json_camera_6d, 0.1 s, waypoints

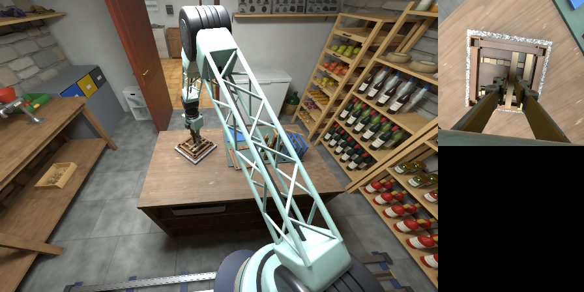R -170 -30 1103, 0 68 73, 76 47 -45, 21. Base. Head -5 47. Camera 1707, 0 -69 -73
{"arm": {"position": [-0.170, -0.030, 1.103], "rotation": [0.648, -0.556, 0.520, 0.762, 0.470, -0.446], "gripper": 0.021}, "base": [0.000, 0.000, 0.000], "head": [-0.080, 0.816]}

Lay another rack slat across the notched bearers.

{"arm": {"position": [-0.169, -0.041, 1.091], "rotation": [0.641, -0.561, 0.523, 0.767, 0.466, -0.441], "gripper": 0.021}, "base": [0.000, 0.000, 0.000], "head": [-0.097, 0.815]}
